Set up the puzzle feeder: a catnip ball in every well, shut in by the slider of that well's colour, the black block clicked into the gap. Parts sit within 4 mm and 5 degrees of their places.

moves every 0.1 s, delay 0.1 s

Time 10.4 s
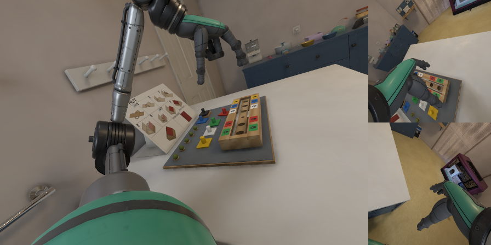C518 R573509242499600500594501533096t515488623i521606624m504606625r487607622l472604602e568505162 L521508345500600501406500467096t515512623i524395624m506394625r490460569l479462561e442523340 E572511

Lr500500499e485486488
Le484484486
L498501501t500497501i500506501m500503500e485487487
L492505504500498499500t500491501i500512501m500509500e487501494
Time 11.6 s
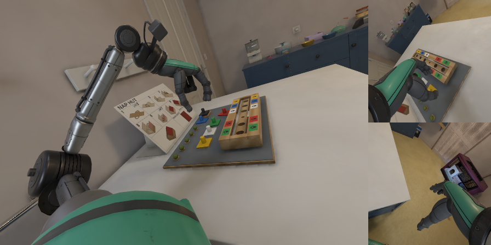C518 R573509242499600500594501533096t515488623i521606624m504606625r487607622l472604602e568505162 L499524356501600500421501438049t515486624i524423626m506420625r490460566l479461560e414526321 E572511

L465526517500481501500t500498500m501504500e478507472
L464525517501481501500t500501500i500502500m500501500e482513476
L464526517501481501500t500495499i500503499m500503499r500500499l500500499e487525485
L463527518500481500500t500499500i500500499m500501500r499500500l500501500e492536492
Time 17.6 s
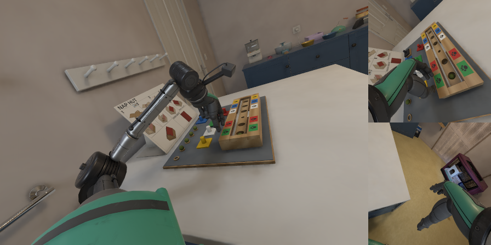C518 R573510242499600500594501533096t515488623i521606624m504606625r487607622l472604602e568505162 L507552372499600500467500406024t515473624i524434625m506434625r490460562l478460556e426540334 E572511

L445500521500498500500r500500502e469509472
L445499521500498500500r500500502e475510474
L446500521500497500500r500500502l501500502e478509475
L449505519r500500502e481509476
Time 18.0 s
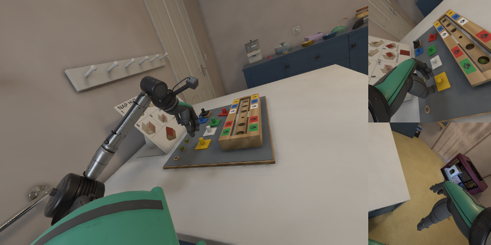C518 R573509242499600500594501533096t515488623i521606624m504606625r487607622l472604602e568505162 L485552380500600499470499405024t515472624i524434625m506434625r490459564l478460557e413543323 E572511

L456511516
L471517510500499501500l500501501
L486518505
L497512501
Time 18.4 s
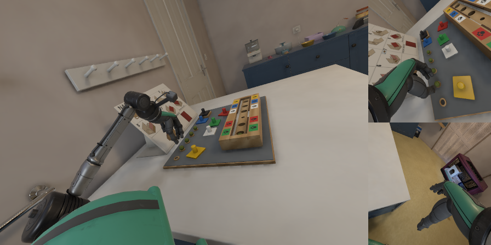C518 R573509242499600500594501533096t515488623i521606624m504606625r487607622l472604602e568505162 L470558386499600499472499404024t515472624i524434625m506434625r490459566l479461559e406547313 E572511

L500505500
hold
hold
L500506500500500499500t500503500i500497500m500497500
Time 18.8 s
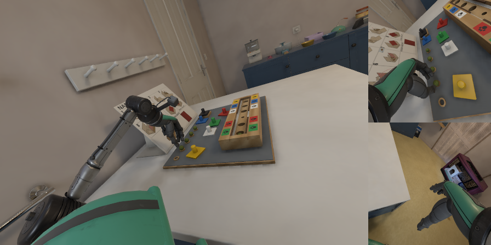C518 R573509242499600500594501533096t515488623i521606624m504606625r487607622l472604602e568505162 L469559386499600499472499404024t515472624i524434625m506434625r490459566l478461559e406547312 E572511

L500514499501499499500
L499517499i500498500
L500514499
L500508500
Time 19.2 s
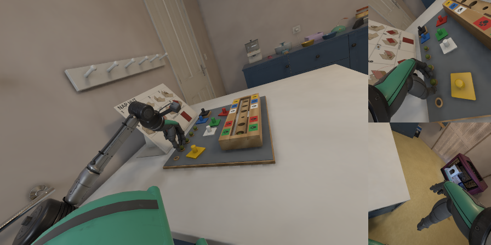C518 R573509242499600500594501533096t515488623i521606624m504606625r487607622l472604602e568505162 L469565386500600500473500404029t515475624i524431625m506431625r490459566l478461559e404548310 E572511

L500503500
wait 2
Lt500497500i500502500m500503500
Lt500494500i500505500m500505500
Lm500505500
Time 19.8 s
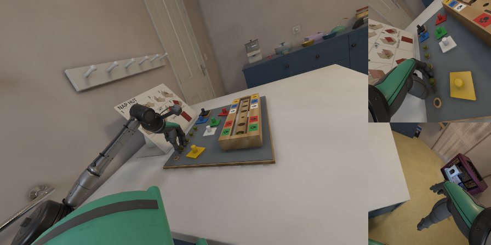C518 R573509242499600500594501533096t515488623i521606624m504606625r487607622l472604602e568505162 L469566386500600500473500404028t515475624i524432625m506432625r490459566l478461559e404548309 E572511

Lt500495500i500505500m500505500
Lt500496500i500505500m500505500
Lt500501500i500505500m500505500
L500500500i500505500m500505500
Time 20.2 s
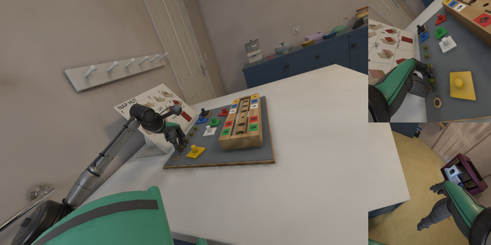C518 R573509242499600500594501533096t515488623i521606624m504606625r487607622l472604602e568505162 L469566386500600500473500404017t515469625i524438625m506438625r490459566l478461559e404548309 E572511

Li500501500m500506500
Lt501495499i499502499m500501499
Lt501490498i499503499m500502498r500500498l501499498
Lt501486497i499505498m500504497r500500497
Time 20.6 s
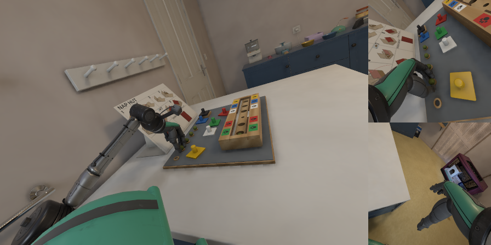C518 R573510242499600500594501533096t515488623i521606624m504606625r487607622l472604602e568505162 L469566386500600500473500404015t515471624i524440626m506442626r490459566l478461559e404548309 E572511

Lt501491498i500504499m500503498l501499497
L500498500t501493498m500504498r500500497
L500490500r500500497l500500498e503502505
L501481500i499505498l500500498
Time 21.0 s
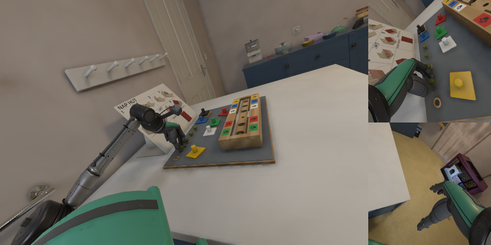C518 R573509242499600500594501533096t515488623i521606624m504606625r487607622l472604602e568505162 L469566386500600500473500404013t515468624i524440626m506441625r490459563l479460556e404548309 E572511

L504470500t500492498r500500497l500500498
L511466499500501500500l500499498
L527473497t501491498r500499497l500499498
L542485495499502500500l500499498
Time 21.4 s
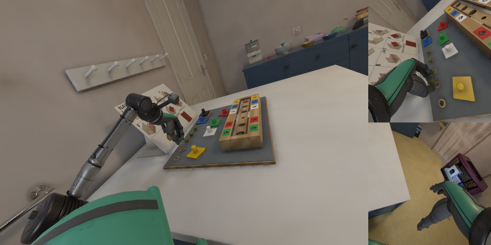C518 R573510242499600500594501533096t515488623i521606624m504606625r487607622l472604602e568505162 L473554386500600501472501404013t514469624i524441625m506441625r490460560l479460554e409545317 E572511

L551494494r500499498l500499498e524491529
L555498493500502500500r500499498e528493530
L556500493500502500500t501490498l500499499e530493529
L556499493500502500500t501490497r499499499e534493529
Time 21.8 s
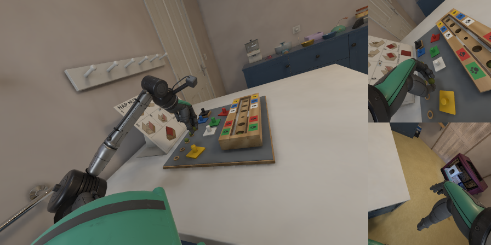C518 R573509242499600500594501533096t515488623i521606624m504606625r487607622l472604602e568505162 L490551384500600500470500404013t515469624i524440625m506441625r490458557l478458552e416542326 E572511

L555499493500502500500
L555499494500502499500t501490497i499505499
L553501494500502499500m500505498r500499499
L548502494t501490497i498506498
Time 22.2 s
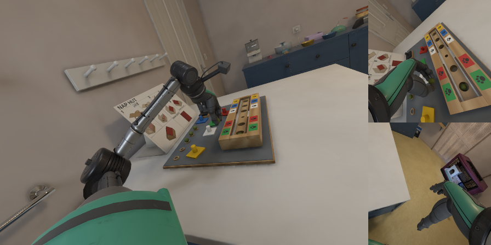C518 R573509242499600500594501533096t515488623i521606624m504606625r487607622l472604602e568505162 L513551381500600499468499405013t515468624i524440625m506441625r490458556l478458551e431539337 E572511

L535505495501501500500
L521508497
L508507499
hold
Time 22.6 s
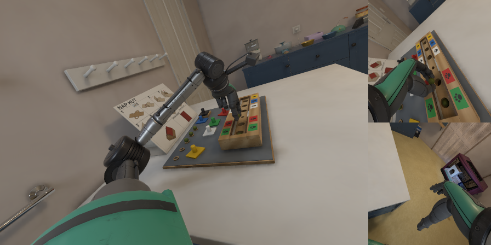C518 R573509242499600500594501533096t515488623i521606624m504606625r487607622l472604602e568505162 L528553379500600500466500406013t515468624i523440625m507441625r490457556l478458551e443539343 E572511

L500500500
hold
L500501500t501492498i500504499m500503499
L500506500t500497500i500501500m500501500
L500512500t500501500i500499500m500499500
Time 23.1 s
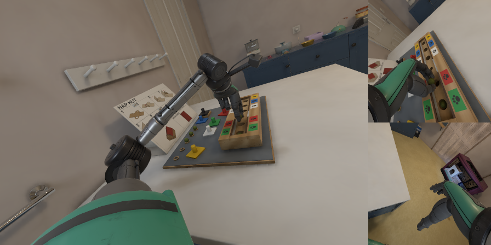C518 R573509242499600500594501533096t515488623i521606624m504606625r487607622l472604602e568505162 L529554379500600500466500406013t515469624i523440625m507441625r490457556l478458551e443539343 E572511

L500512500t500501500i499499500m500499500
L500508500t500502500i500498500m500498500
L499504500t500502500i500498500m500497500
Lt500505500i500494500m500493500r500501501l500501501
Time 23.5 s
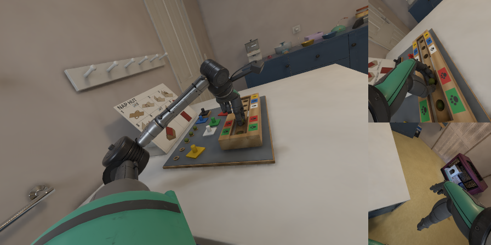C518 R573509242499600500594501533096t515488623i521606624m504606625r487607622l472604602e568505162 L529558379500600500466500406017t514471625i523439625m507439625r490457556l478458551e442539342 E572511

Lt500511500i500490500m500489500r500501502l500500503
L500499500t500513500r500502506l500501504
L498491501t501512500i500493500r500501504l501502506
L493483502t501506500i500496500r500501506l501502503
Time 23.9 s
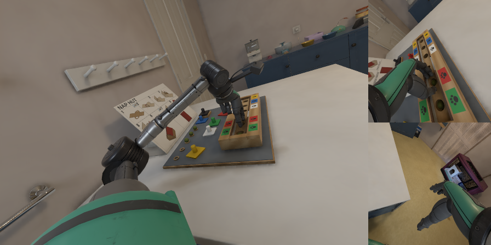C518 R573509242499600500594501533096t515488623i521606624m504606625r487607622l472604602e568505162 L529558380500600500466500406033t515478624i523430625m507429625r490458558l478458553e442539342 E572511

L478481507t500498500i500499500r500501505l500501502
L463486513500499500500t500495500l500500502
L451492518500498500500i500501500r500500502e468503485
L446497520500498500500r500500501
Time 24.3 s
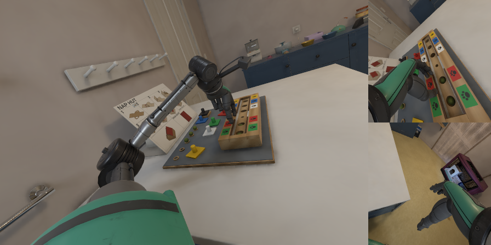C518 R573509242499600500594501533096t515488623i521606624m504606625r487607622l472604602e568505162 L521552382500600500467500406039t515481624i524427625m507428625r490460565l478460557e437538340 E572511

L445500520500498500500
L445500519500498500500l501501501
L444500519500498500500
L445501520500498500500e475506479
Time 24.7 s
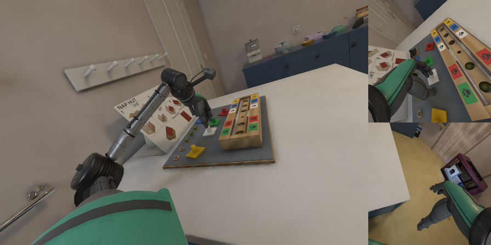C518 R573509242499600500594501533096t515488623i521606624m504606625r487607622l472604602e568505162 L496552391501600500470500405036t515479624i523428625m507428625r490460566l478461559e420540329 E572511

L449506519500498500500e481507482
L456511516e483507483
L471517510500499501500e487506486
L486517504
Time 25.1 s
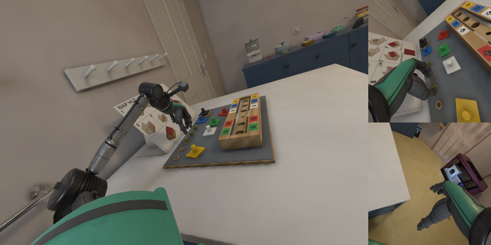C518 R573509242499600500594501533096t515488623i521606624m504606625r487607622l472604602e568505162 L478554398501600500472500404036t515479624i523428625m507428625r490460566l479461560e414542324 E572511

L496513501
L500504500
hold
hold
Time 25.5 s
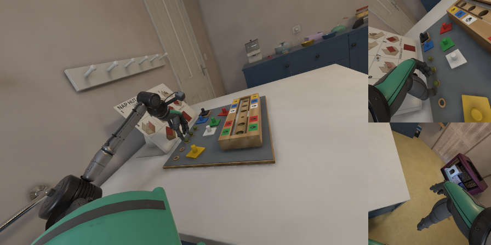C518 R573509242499600500594501533096t515488623i521606624m504606625r487607622l472604602e568505162 L475560399500600500472500404036t515479624i523428625m507428625r490460566l479461560e412543321 E572511

hold
hold
L500508499500499500500t500495500i500505500m500505500
L500516499
L499517499i500505500m500505500
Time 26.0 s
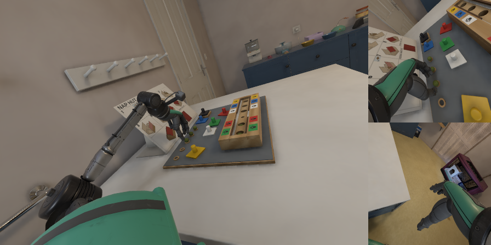C518 R573509242499600500594501533096t515488623i521606624m504606625r487607622l472604602e568505162 L475560399500600500473500404035t515478624i524428625m507428625r490460566l479461560e412543321 E572511

L500512499t500496500i500505500m500505500
L500506500t500496500i500505500m500505500
L500502500i500505500m500505500
Lt499496500i500505500m500505500
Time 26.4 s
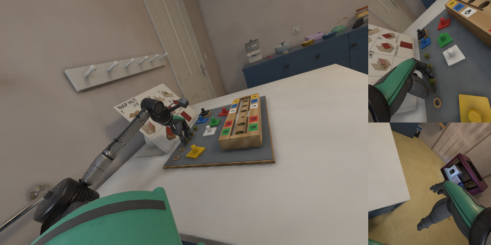C518 R573509242499600500594501533096t515488623i521606624m504606625r487607622l472604602e568505162 L475566398500600500473500404022t515473624i524435625m507435625r490460566l479461560e410544319 E572511

Lt499496500i500505500m500505500
Lt500496500i500505500m500505500
L500498500t500501500m500501500
L500491500t501495499i500502499m499502499
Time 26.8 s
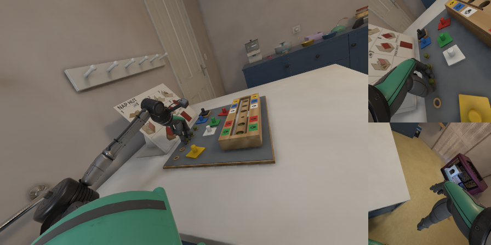C518 R573509242499600500594501533096t515488623i521606624m504606625r487607622l472604602e568505162 L475566398500600500473500404015t515470625i524440626m507440626r490460566l479461560e410544319 E572511

L500482500t501490497i499503498m499504497r500500498l500499498
L503472500t501486496i499504498m499505497r500500497l501500497
L509466501e513496515
L524472503500501500500i499506498m500505498r500500497l501500498
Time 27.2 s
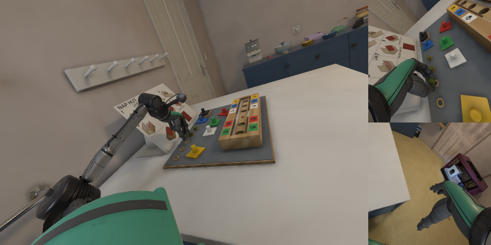C518 R573509242499600500594501533096t515488623i521606624m504606625r487607622l472604602e568505162 L476558399500600500473500404013t515468624i524441625m506441625r490460564l479461557e413542323 E572511

L538484505r500500497l500500498
L548494506500501500500l500500498
L552498506500501500500r500500497l500500498
L553499506500502500500
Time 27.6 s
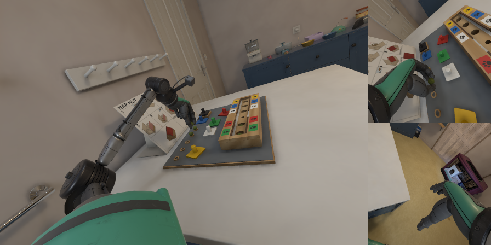C518 R573509242499600500594501533096t515488623i521606624m504606625r487607622l472604602e568505162 L489552400500600499472500404012t515468624i524441625m506441625r490460561l479461555e421540330 E572511

L553500506r500499497l500499498
L553500506501502500500
L553500506
L553500506501502500500r500499498l500499498
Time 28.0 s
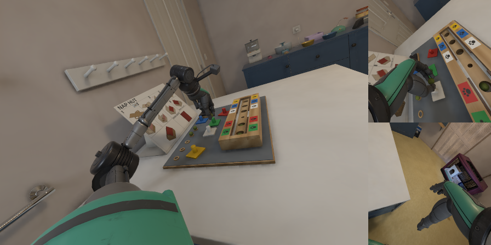C518 R573509242499600500594501533096t515488623i521606624m504606625r487607622l472604602e568505162 L511551403500600499470499405012t515468624i524441625m506441625r490460558l479460553e437538340 E572511

L553499506
L550501506
L545502505501501499500r499499499l500499499
L532506504
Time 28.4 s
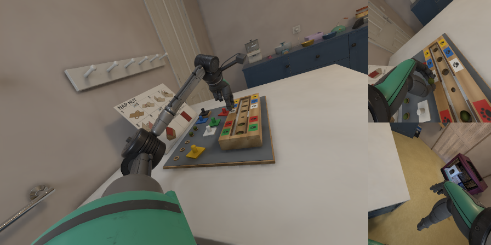C518 R573509242499600500594501533096t515488623i521606624m504606625r487607622l472604602e568505162 L532551406499600499468499405012t515468624i524441625m506441625r490459556l478459551e457539346 E572511

L519508502e512499501
L507506501500500500500
L502501500
hold
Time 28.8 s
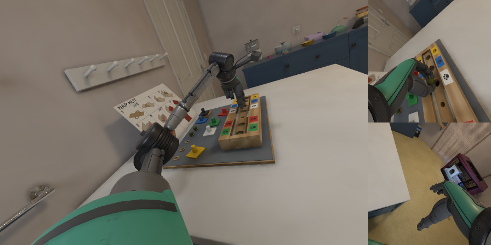C518 R573509242499600500594501533096t515488623i521606624m504606625r487607622l472604602e568505162 L542554407500600500467500406012t515468624i524441625m506441625r490458556l478458551e465539347 E572511

hold
L499506500501501500500t500495498i499503499m500503499
L500511499t499500500i500501500m500501500
L500512499t500501500i500499500m500499500
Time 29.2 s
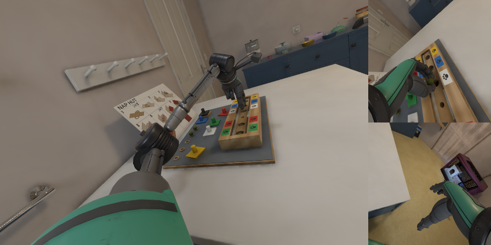C518 R573509242499600500594501533096t515488623i521606624m504606625r487607622l472604602e568505162 L542556407500600500466500406013t515469624i524441625m506441625r490458556l478458551e464539347 E572511

L500508500t500501500i500498500m500498500
Lt500501500i500497500m500497500
Lt500502500i500497500m500497500
Lt500509500i500491500m500491500r500500503l500501503
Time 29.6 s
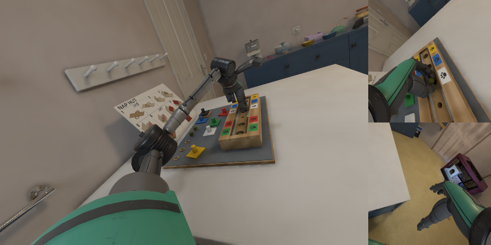C518 R573509242499600500594501533096t515488623i521606624m504606625r487607622l472604602e568505162 L542558407500600500466500406017t515470624i524438625m506438625r490458556l478458551e463540347 E572511

L500499500t500512500i500490500m500490500r500501503
L498493500t501513500i500491500r500502507l501502506
L495485500t500507500i500495500l501501503
L482482501t500499500i500499500
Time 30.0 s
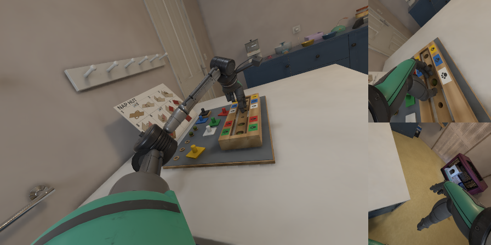C518 R573509242499600500594501533096t515488623i521606624m504606625r487607622l472604602e568505162 L541557407500600500466500406039t515482624i524428625m506428625r490460561l478460555e463540347 E572511

L468484502500499500500t500496500r500500502l500500502
L454491503r500500502
L449496504500499500500
L446499504500498500500r500500502l500500502
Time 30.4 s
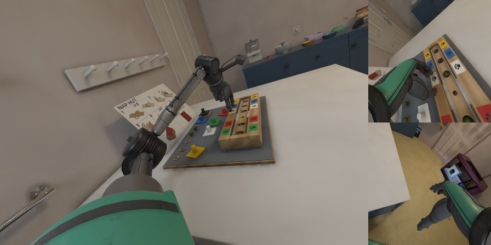C518 R573509242499600500594501533096t515488623i521606624m504606625r487607622l472604602e568505162 L527552408500600501467500406037t515479624i524428625m506428625r490460564l478460557e455539346 E572511

L446499504
L446499504500498500500e461501485
L447499504500498500500l501501501e465503484
L447500503499498500500
